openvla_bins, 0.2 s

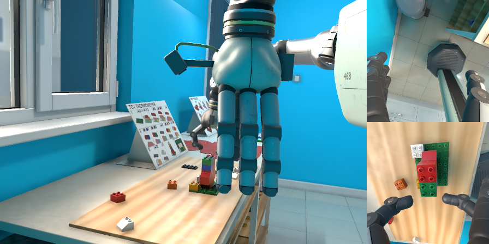R 86 102 1125, -17 98 14, 94 20 -29, 44, tips 0 -32 129, 23 93 137, 0 30 131, -23 97 133. L 69 48 407, -5 99 12, 6 -12 99, 126, tips 0 76 145, 23 -74 147, 0 -74 147, -23 -74 147. Base. Camera 373, 5 -99 -12

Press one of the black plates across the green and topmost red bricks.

129 117 127 128 128 128 91 128 128 128 128 133 123 128 128 128 128 129 127 128 128 128 128 128 128 255 128 128 128 128 128 128 128 128 128 128 128 128 128 128 128
